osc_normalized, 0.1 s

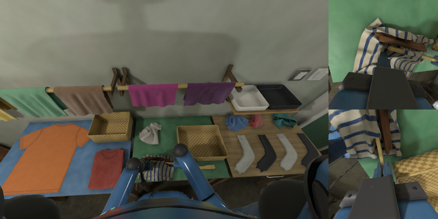R 333 -99 832, 0 0 -100, 98 -18 0, 8. L 329 78 797, 18 -29 -94, -5 -96 28, 0. Base. Head -3 52. Camera 105 -4 1685, 62 -3 -78, -5 -100 0

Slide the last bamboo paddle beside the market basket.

[-0.008, -0.014, 0.002, 0.000, 0.000, 0.000, 1.00, 0.000, 0.000, 0.000, 0.000, 0.000, 0.000, 1.00, 0.000, 0.000, 0.000, 0.000, 0.000]
